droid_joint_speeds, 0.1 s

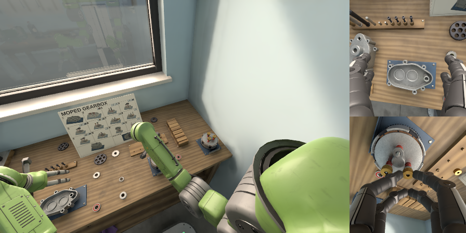R joints -21 -6 46 77 103 145 102, 503 -113 107, 17 -25 -95, 83 56 0, 14, tips 19 -14 146, 18 16 146, -18 7 144, -18 -7 144. L joints 26 -29 82 62 147 110 -151, 511 394 165, 40 15 -91, 3 -99 -15, 126, tips 18 74 147, 18 -74 147, -18 -74 147, -18 74 147. Torso joints 790. Base. Camera 106 -32 778, 64 -28 -72, -41 -91 0

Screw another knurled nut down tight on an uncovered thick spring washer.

[0.06, 0.31, 0.24, -0.82, -1.03, 1.23, 1.02, 1.00, 0.000, 0.000, 0.000, 0.000, -0.016, -0.001, 0.000, 0.000, 0.000, 0.000, 0.000, 0.000, 0.00, -0.01, 0.01, 0.01, 0.00, 0.00, 0.00, 0.00, 0.000, 0.000, 0.000, 0.000, 0.000, 0.000, 0.000, 0.000, 0.000, 0.000, 0.000, 0.000, -0.001, 0.000, 0.000, 0.00]
